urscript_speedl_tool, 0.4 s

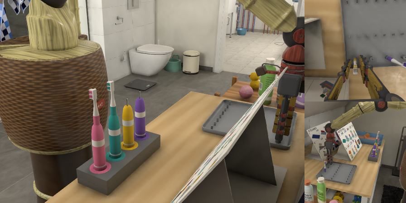R 368 418 776, -1 100 1, 48 0 88, 28. Base. Camera 1262, 0 39 92, 100 0 0

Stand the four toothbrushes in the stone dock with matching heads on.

speedl(in_tool([0.000, -0.001, 0.000, 0.00, 0.00, 0.00]), a=5)
rq_move(255)
set_base([0.000, 0.000, 0.000])
